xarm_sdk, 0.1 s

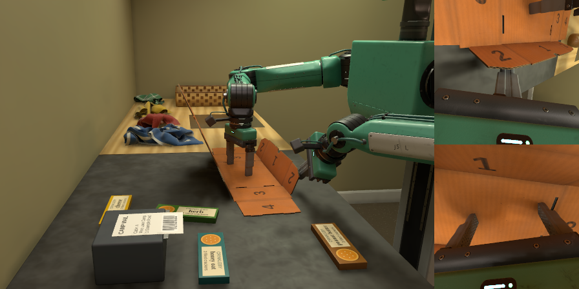R 549 -34 15, 1 0 -100, 25 -97 0, 99. L 432 136 44, 17 -70 -70, -21 -72 67, 0. Base. Camera 824 958 382, -20 -94 -28, -98 20 0
right.set_servo_cartesian([548.8, -34.1, 14.8, -180.0, -0.6, 14.5])
right.set_gripper_position(768)
left.set_servo_cartesian([431.6, 135.8, 43.6, 136.1, -15.3, -1.7])
left.set_gripper_position(0)
base.move(0.0, 0.0, 0.0)

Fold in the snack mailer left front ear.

right.set_servo_cartesian([547.4, -33.9, 2.2, -179.5, -0.2, 15.0])
right.set_gripper_position(773)
left.set_servo_cartesian([449.0, 161.9, 42.8, 133.2, -14.9, -2.7])
base.move(-0.1, 0.0, 0.0)
